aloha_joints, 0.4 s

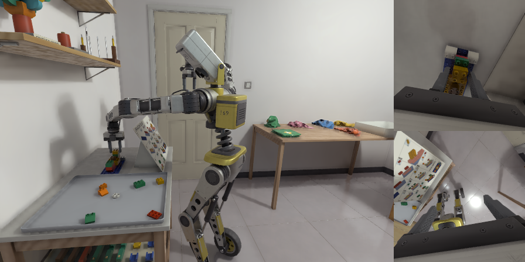R joints 148 46 -112 104 -47 103 -125, 345 -205 466, 0 0 -100, 0 -100 0, 110. L joints 83 29 -105 52 -83 72 -27, 579 267 82, 0 0 -100, -75 -66 0, 44. Torso joints 420. Base. Camera -448 936 503, 52 -82 -25, -84 -54 1
[1.449, 0.514, -1.826, 0.902, -1.456, 1.255, -0.465, 0.40, 2.585, 0.802, -1.951, 1.807, -0.826, 1.795, -2.187, 1.00, 0.420, 0.000, 0.000, 0.000]

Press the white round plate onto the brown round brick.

[1.468, 0.527, -1.824, 0.925, -1.455, 1.271, -0.455, 0.40, 2.585, 0.803, -1.951, 1.810, -0.826, 1.793, -2.186, 1.00, 0.421, 0.000, 0.000, 0.000]
